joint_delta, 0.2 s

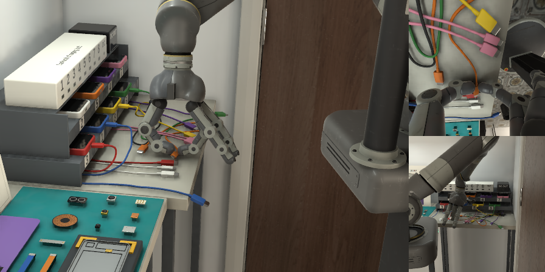R joints -11 51 65 111 -60 64 -172, 255 442 860, -21 2 -98, -33 -94 5, 5, tips 0 -16 157, 30 115 164, 0 13 160, -30 115 165. Torso joints 708. Base. Camera -944 607 1415, 90 -17 -39, -17 -99 4

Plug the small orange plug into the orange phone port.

R500501499500500500500498t500501499i500496503m500499499r500499500 B500500500
